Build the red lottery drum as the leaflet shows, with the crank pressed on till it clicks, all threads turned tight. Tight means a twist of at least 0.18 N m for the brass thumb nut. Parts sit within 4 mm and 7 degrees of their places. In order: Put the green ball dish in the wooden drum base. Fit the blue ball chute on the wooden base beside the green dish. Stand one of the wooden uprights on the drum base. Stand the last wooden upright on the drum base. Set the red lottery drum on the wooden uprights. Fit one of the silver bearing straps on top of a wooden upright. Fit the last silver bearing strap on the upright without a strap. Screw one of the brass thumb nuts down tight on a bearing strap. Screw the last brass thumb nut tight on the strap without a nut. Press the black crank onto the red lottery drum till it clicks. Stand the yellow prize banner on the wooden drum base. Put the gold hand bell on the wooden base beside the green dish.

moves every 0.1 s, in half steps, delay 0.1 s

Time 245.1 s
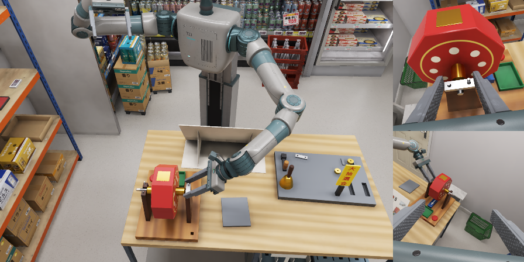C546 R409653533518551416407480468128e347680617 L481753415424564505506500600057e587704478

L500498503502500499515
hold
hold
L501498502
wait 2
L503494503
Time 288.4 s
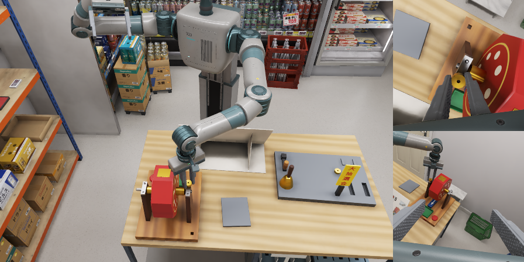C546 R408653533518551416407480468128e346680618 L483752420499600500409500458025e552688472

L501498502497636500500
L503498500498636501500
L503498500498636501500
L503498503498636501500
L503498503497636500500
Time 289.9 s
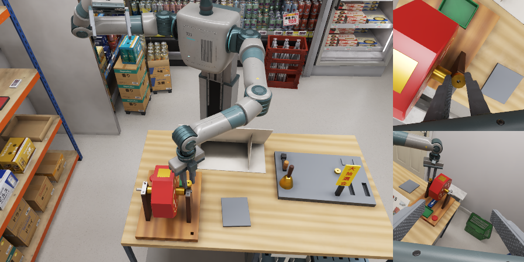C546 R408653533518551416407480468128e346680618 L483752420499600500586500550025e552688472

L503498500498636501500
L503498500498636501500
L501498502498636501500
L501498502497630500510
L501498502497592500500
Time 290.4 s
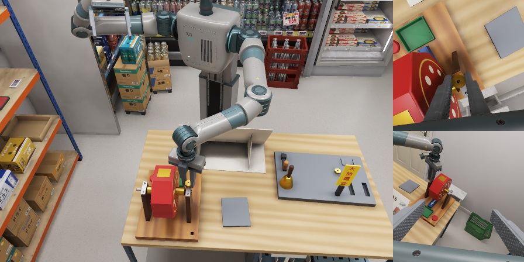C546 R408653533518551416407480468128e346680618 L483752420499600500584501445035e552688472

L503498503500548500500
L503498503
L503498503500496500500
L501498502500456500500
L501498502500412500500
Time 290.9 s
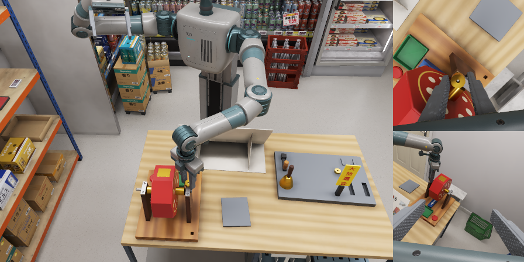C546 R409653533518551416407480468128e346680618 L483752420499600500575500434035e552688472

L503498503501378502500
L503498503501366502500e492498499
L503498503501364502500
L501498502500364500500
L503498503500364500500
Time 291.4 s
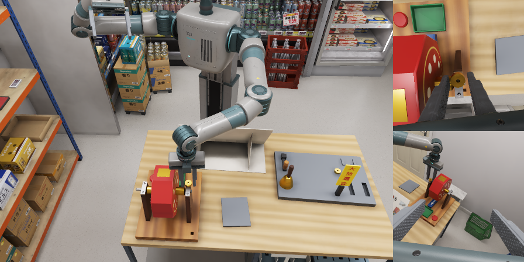C546 R409653533518551416407480468128e346680618 L483752420499600500599501513035e552687472

L503498503500364500500
L501498502501364502500
L501498502501364502500
L501498502501364502500
L503498503501364502500
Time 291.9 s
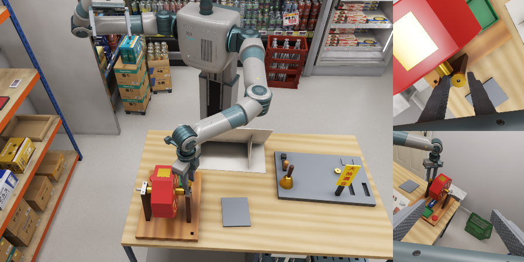C546 R408653533518551416407480468128e346680618 L483752420499600500541501591035e552688472

L503498503500364500500
L504498502500364500500
L501498502500364500500
Re500504497 L501498502501364502500e490496500
L501498502501364502500
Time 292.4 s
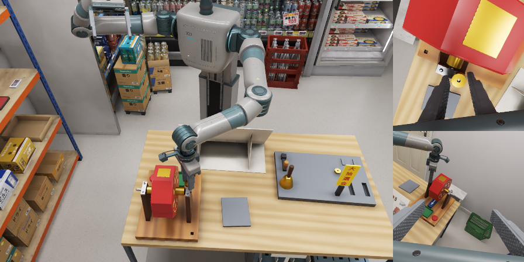C546 R409653533518551416407480468128e346680618 L483752420499600500436500577035e552688472

L503496500501364502500
L503498503500364500500
L503498503500364500500
L503498503500364500500
L503498503501364502500
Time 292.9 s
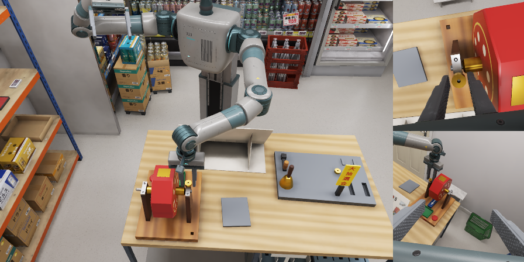C546 R409653533518551416407480468128e346680618 L483752420499600500400499497035e552687472

L503498503501364502500
L503498503503364500500
L501498502502364499500
L501498502502364499500
L501498502500364500500
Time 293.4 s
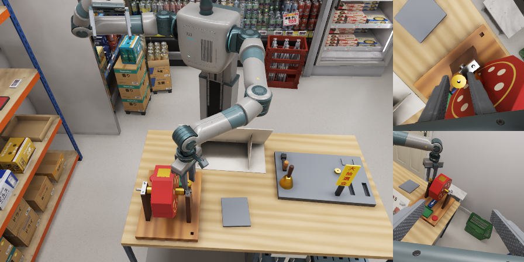C546 R409653533518551416407480468128e346680618 L483752420499600500450500413035e552688472

L503498503500372500500
L504498502500410500500
L503498503500452500500
hold
L501498502500496500484
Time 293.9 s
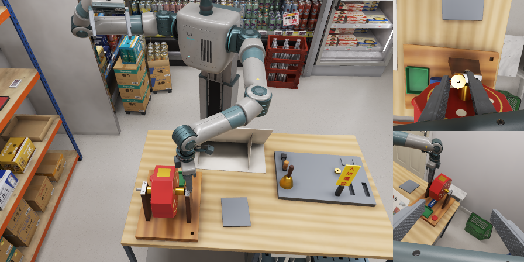C546 R409653533518551416407480468128e346680618 L483752420500600500518500402035e552688472

hold
hold
hold
hold
hold
L501498502498546501490
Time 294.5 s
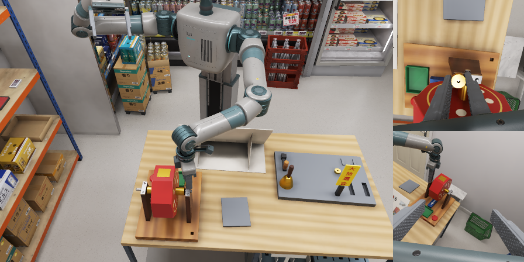C546 R408653533518551416407480468128e346680618 L483752420500600500519500402026e551688472

L501498502498592501500
L504498502498626501500
L503498500500634500500
L501498502500636500500
L501498502497636500500
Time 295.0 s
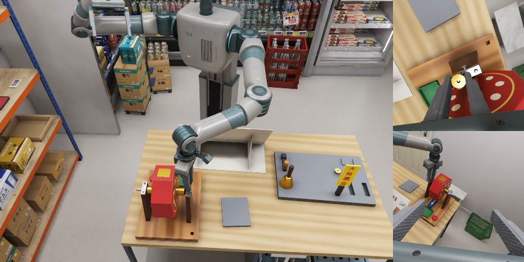C546 R408653533518551416407480468128e346680618 L484752420499600500458500409025e552688472

L503498503498636501500
L504498502498636501500
L503498503498636501500
L503498503497636500500
L501498502497636500500
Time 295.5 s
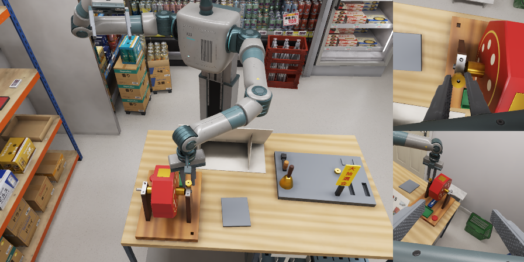C546 R408653533518551416407480468128e346680618 L484752420499600500401499487025e552688472

L501498502497636500500
L501498502497636500500
L503498503497636500500
L503498503500636500500
L504498502500636500500
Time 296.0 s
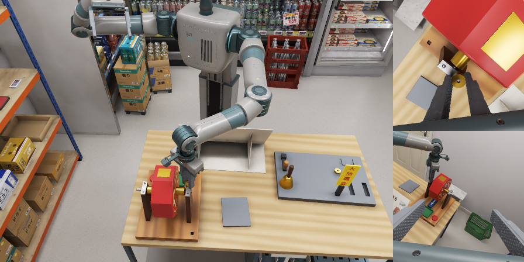C546 R408653533518551416407480468128e346680618 L483752420499600500437500578025e552688472

L504498502499636498500
L504498502497636500500
L504498502497636500500
L503498500497638500500
L501498502497638500500
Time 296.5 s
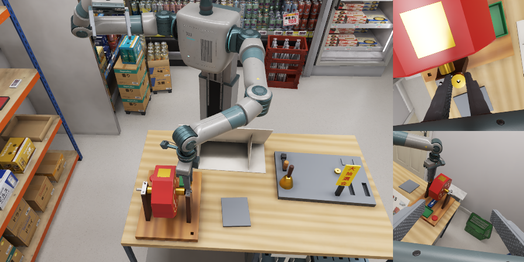C546 R408653533518551416407480468128e346680618 L483752420499600500533500595025e552688472

L501498502497636500500
L501498502497636500500
L503496500497636500500
L503496500497636500500
L503496500498636501500
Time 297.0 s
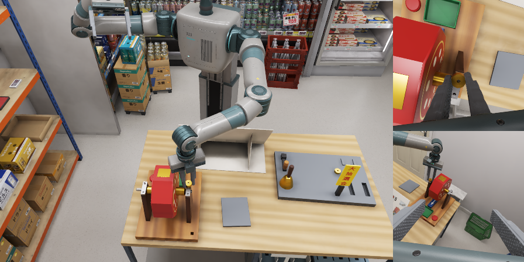C546 R408653533518551416407480468128e346680618 L483752420499600500598500522025e552688472

L503496500498636501500
L501496502498630501510
L501496502497592500500
hold
hold
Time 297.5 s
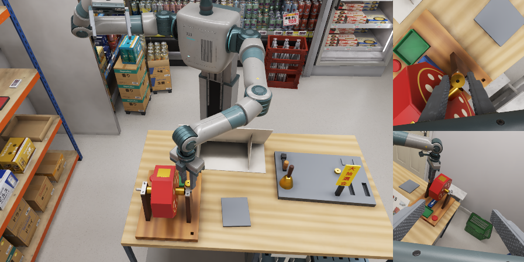C546 R409653533518551416407480468128e346680618 L483751420499600500575501433035e552688472

L503500503500496500500
L503500503501456502500
L503500503501412502500
L501498502501380502500
L501498502500368500500e487496500
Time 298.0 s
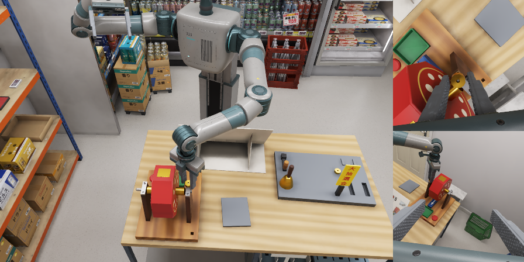C546 R408653533518551416407480468128e346680618 L484752420499600500589501454035e552688472

L501498502500364500500
L503498503500364500500
L503498503501364502500
L503498503501364502500
L501498502501364502500
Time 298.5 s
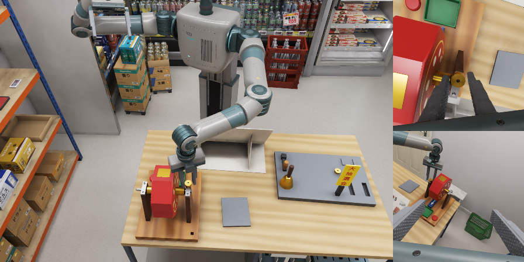C546 R408653533518551416407480468128e346680618 L483752420500600499591501541035e552687472

L501498502501364502500
L501498502501364502500
L503498503500364500500
L503498503500364500500
L503498503500364500500
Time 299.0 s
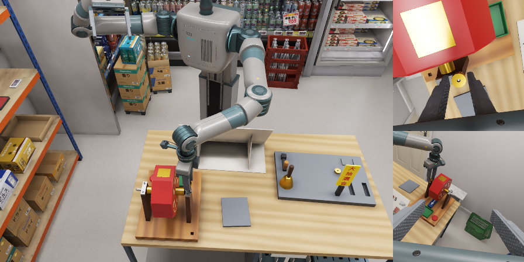C546 R408653533518551416407480468128e346680618 L483752420499600500513500599035e552688472

L501498502501364502500
L501498502501364502500
L501498502501364502500
L503498503500364500500
Re500504497 L504498502500364500500e490496500
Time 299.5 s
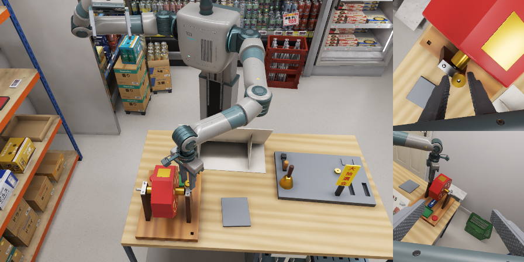C546 R408653533518551416407480468128e346680618 L483752420499600500417499555035e552688472

L504498502500364500500
L503496500501364502500
L503498503501364502500
L501498502501364502500
L503498503502364499500
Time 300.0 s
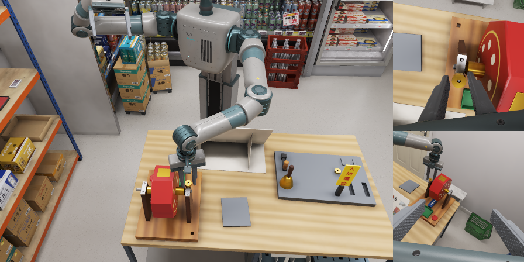C546 R408653533518551416407480468128e346680618 L483752420499600500405499467035e552688472

L503498503502364499500
L501498504500364500500
L501498502500364500500
L501498502501372502500
L503498503501408502500
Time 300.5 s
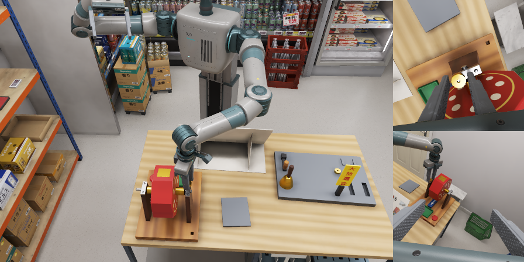C546 R408653533518551416407480468128e346680618 L483752420500600499478499402035e552688472

L503500503
hold
L501498502500498500484
hold
hold
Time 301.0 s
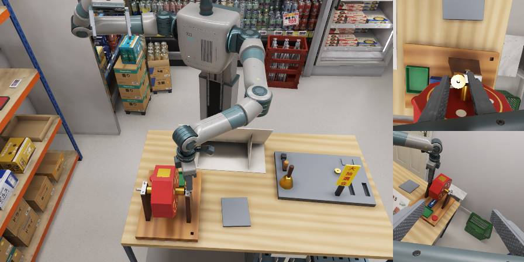C546 R409653533518551416407480468128e346680618 L483752420499600500518500402025e552688472

L501498502500500500500
hold
L503496500500500500490
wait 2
L503498503
L503498503500508500500
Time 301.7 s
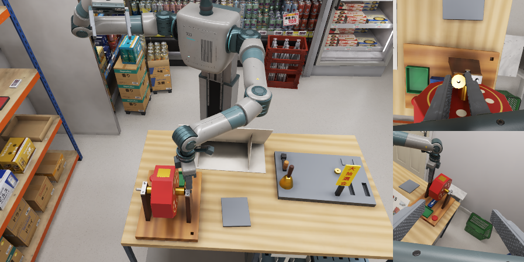C546 R408653533518551416407480468128e346680618 L483752420499600500518500402025e552688472

L503498503500544500500
L501498502500588500500
L501498502499620498500
L501496502497632500500
L503496503498634501500
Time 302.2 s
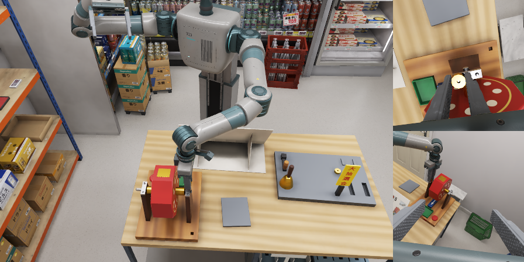C546 R409653533518551416407480468128e346680618 L483752420499600500467500405025e552688472

L503496503498636501500
L503496503498636501500
L503496503497636500500
L503496503497636500500
L503496503497636500500
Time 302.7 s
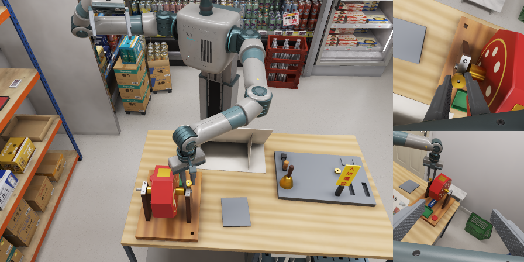C546 R409653533518551416407480468128e346680618 L483752420499600500405499468025e552688472

L503496503499636498500
L503496503499636498500
L503496503499636498500
L503496503499636498500
L504496502499636498500
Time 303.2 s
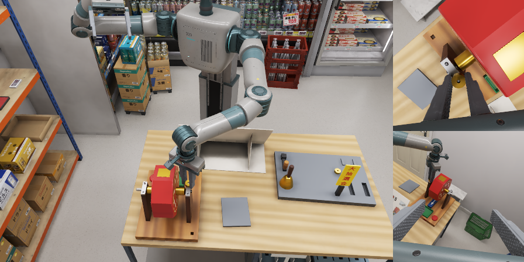C546 R408653533518551416407480468128e346680618 L483752420499600500423499563025e552688472

L504496502499636498500
L504496502498636501500
L503496503498636501500
L501496502498636501500
L501496502497636500500
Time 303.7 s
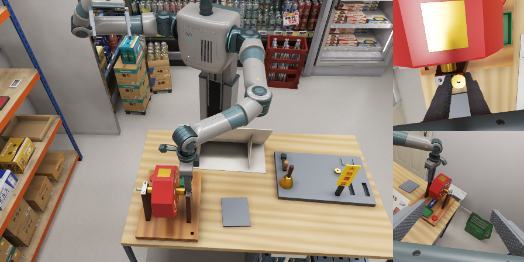C546 R408653533518551416407480468128e346680618 L484752420499600500513500599025e552688472

L501496502499636498500
L501496502497636500500
L503496500498636501500
L503496500498636501500
L503496500498636501500
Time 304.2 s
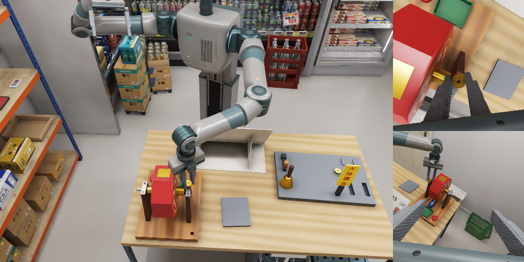C546 R408653533518551416407480468128e346680618 L483752420500600500591500541025e552688472

L501496502497636500500
L501496502497636500500
L501496502497628500510
L503496503498592501500
hold
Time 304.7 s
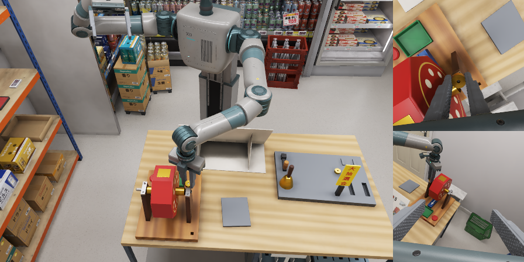C546 R408653533518551416407480468128e346680618 L483752420499600500579501439035e552688472

L503500503500516500500
L501500502500496500500
L501500502500456500500
L503498503500412500500e489492499
L503498503500378500500
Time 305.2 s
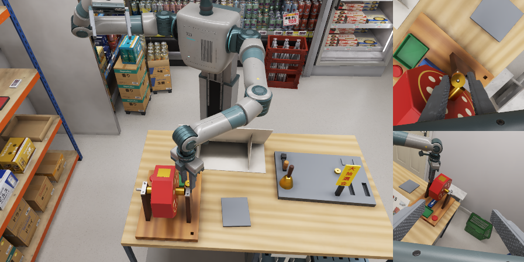C546 R409653533518551416407480468128e346680618 L483752420499600500575501434035e552688472

L503496503500366500500
L504498502501364502500
L503498500501364502500
L503498500501364502500
L501498502503364500500
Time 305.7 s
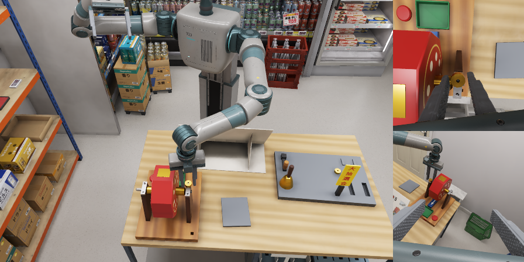C546 R409653533518551416407480468128e346680618 L484752420499600500595501533035e552687472

L503498503503364500500
L503498503500364500500
L503498503500364500500
L503498503500364500500
L501498502501364502500
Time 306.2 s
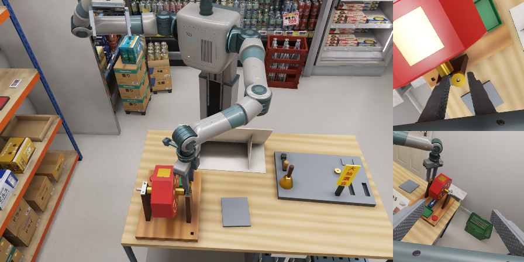C546 R408653533518551416407480468128e346680618 L484752420500600500532500595035e552687472

L501498502501364502500
L501498502500364500500
L503498503500364500500
L503498503500364500500
L503498503501364502500
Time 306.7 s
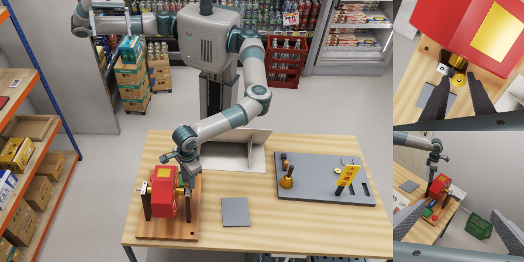C546 R408653533518551416407480468128e346680618 L483752420499600500436500577035e552688472

L501498502501364502500
L501498502500364500500
L501498502500364500500
L503498503500364500500
L503498503501364502500
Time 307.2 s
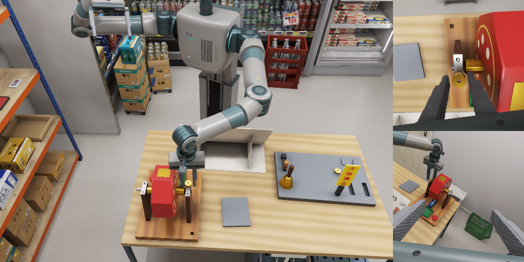C546 R408653533518551416407480468128e346680618 L483752420499600499403499476035e552688472

L503498503501364502500
L503498503503364500500
L501498502503364500500
L501498502502362499500
L501498502500370500500
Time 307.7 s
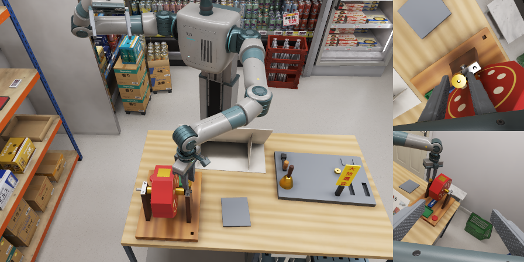C546 R409653533518551416407480468128e346680618 L483752420499600500469500405035e552689472

L503498503500408500500
hold
hold
L501498502500498500484
L501498502
